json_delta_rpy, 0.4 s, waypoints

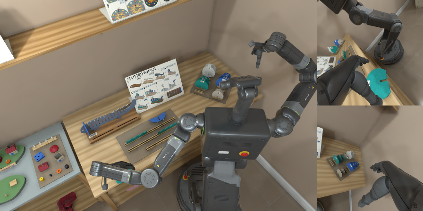R 406 -155 517, 0 0 -100, 100 0 0, 96, tips 15 -12 123, 21 106 124, 4 106 125, -13 107 122, -28 104 102. L -145 595 63, 9 1 -100, -38 92 -3, 96, tips 15 19 119, 21 -110 122, 4 -114 121, -12 -114 117, -26 -105 102. Base. Camera -607 285 1360, 61 8 -79, 8 -100 -4

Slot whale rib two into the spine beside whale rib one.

{"right": {"position": {"x": 0.0, "y": -0.3, "z": -0.1}, "rotation": {"roll": 0.1, "pitch": 0.0, "yaw": 0.0}}, "left": {"position": {"x": 3.6, "y": 1.4, "z": -3.1}, "rotation": {"roll": 0.0, "pitch": 0.2, "yaw": 29.1}, "thumb": {"thumb_x": -0.1, "thumb_y": 0.7, "thumb_z": -0.6}, "index": {"index_x": 0.1, "index_y": -7.5, "index_z": -4.3}, "middle": {"middle_x": 0.0, "middle_y": -1.0, "middle_z": -1.0}, "ring": {"ring_x": 0.0, "ring_y": -1.0, "ring_z": -0.5}, "little": {"little_x": -2.0, "little_y": -7.8, "little_z": -5.9}}, "base": {"forward": 0.0, "left": -0.1, "turn_left": 0.0}}
